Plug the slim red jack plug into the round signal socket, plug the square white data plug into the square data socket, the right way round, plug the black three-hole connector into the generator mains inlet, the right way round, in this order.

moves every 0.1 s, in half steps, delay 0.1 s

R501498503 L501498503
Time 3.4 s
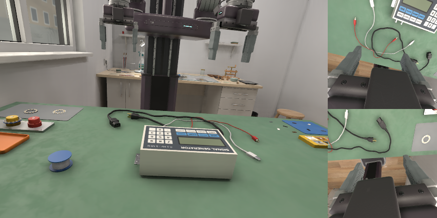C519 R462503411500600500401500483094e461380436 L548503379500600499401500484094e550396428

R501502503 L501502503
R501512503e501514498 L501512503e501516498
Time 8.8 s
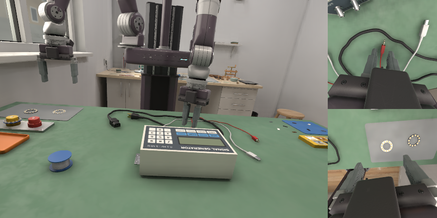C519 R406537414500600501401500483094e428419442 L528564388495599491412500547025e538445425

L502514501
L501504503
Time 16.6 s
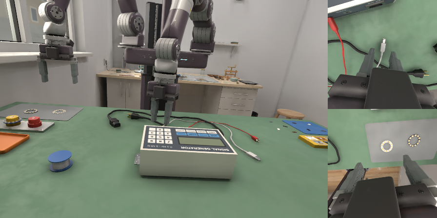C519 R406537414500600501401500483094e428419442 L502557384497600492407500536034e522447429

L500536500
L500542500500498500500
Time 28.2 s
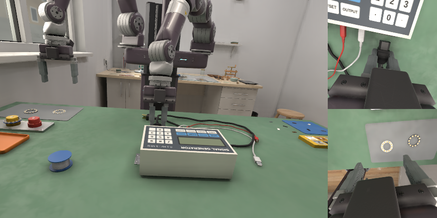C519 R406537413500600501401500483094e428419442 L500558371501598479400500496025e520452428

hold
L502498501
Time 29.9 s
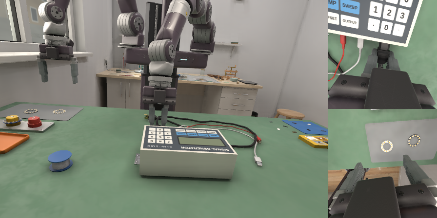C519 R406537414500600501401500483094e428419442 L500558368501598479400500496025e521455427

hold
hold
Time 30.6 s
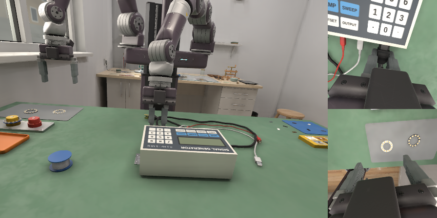C519 R406537414500600501401500483094e428419442 L500558367501598479400500496025e521455427

L503498474497502501500
L502498471496502500500
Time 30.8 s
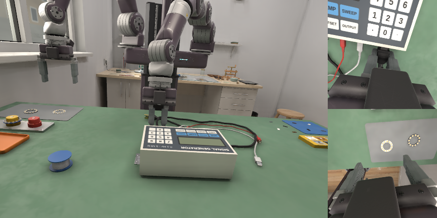C519 R406537414500600501401500483094e428419442 L500558366501598480400500496025e521457426

L502498467493500501500
L502498462
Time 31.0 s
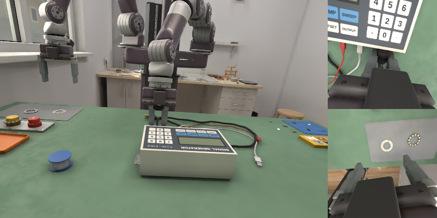C519 R406536414500600500401500483094e428419442 L500558365501598480400500496025e521459426

L503498465
L502498471
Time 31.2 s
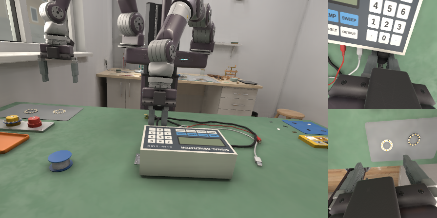C519 R406536415500600500401500483094e428419442 L500558365501598479400500496025e521460426

L502498483495500502500
R503500495 L500496496497500501500
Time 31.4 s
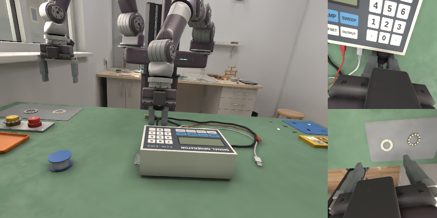C519 R406536414500600500401500483094e428419442 L500558365501598479400500496025e521459426

L501496503
L502496505
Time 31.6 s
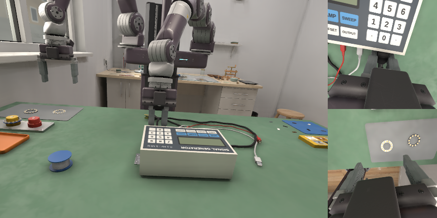C519 R406537413500600501401500483094e428419442 L500558365501598479400500496025e521458426

L502496505
hold
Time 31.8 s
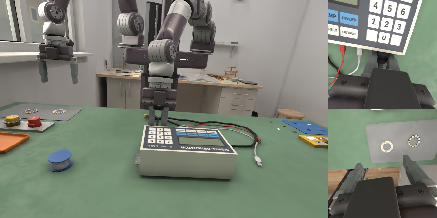C519 R406537413500600501401500483094e428419442 L500558365501598479400500496025e521457426

R503498504
R503498504
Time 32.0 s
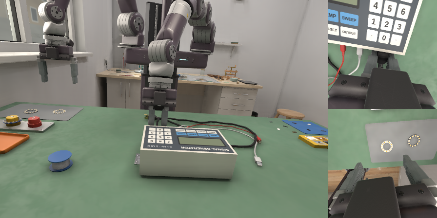C519 R406537413500600501401500483094e428419442 L500558365501598479400500496025e521457426

L502496505500500500512
R501496503 L501498503
L502498501
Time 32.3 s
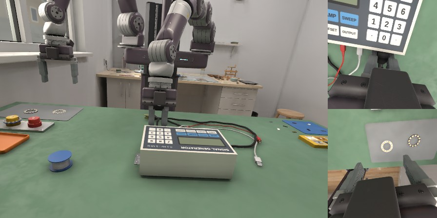C519 R406537414500600501401500483094e428419442 L500558365501598479400500496037e521457426

hold
hold
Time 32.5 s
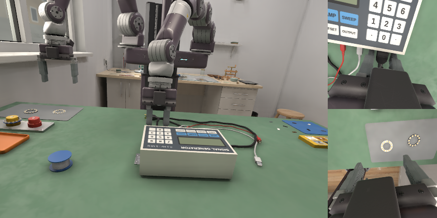C519 R406536414500600501401500484094e428419442 L500558365501598479400500496037e521458426

hold
hold
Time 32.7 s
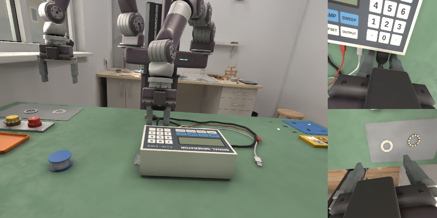C519 R406537414500600501401500483094e428419442 L500558364501598479400500496037e521458426

R501498503
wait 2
L503488504
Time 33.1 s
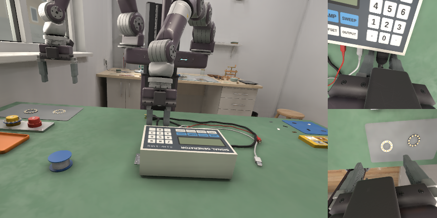C519 R406537414500600501401500483094e428419442 L500558364501598479400500496037e521458426

L502476505500500500506
L500458512
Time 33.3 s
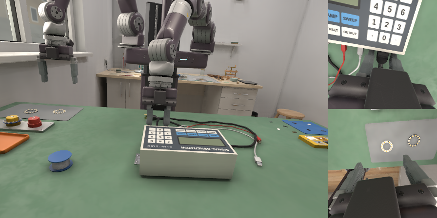C519 R406537413500600501401500483094e428419442 L500556365501598479400500496039e521456426

L500444521500500500529
L501432539
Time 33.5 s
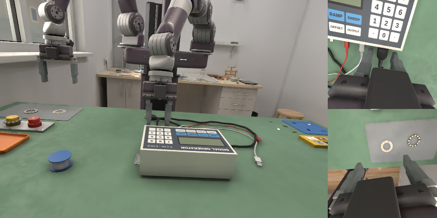C519 R406537413500600501401500483094e428419442 L500551366501598478400500497068e521450428

L501428553500500500519
L501432557
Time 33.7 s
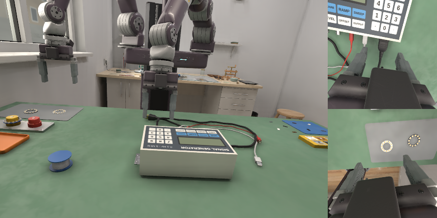C519 R406537414500600501401500483094e428419442 L500544371501598478400500497087e522441432

L501444553503500499507
L502462538
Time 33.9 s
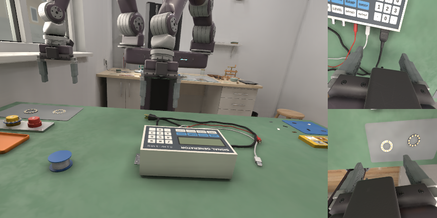C519 R406537414500600501401500483094e428419442 L500536378501598478400500497094e522434435

L501478523
L500490512
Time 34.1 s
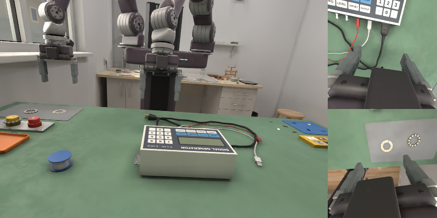C519 R406537414500600501401500483094e428419442 L500535379501598479400500497094e522432437

L502494505500500500500
hold
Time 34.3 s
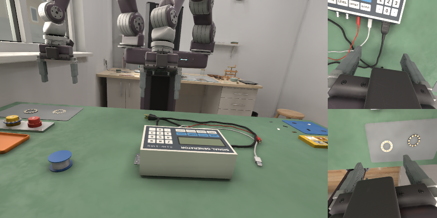C519 R406537413500600501401500483094e428419442 L500535379501598479400500497094e522431437

hold
hold
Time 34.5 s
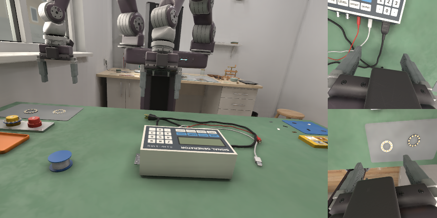C519 R406537414500600501401500483094e428419442 L500535380501598479400500497094e522431438

hold
hold
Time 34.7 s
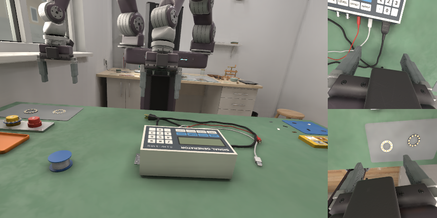C519 R406537414500600501401500483094e428419442 L500535380501598479400500497094e522431438

hold
hold
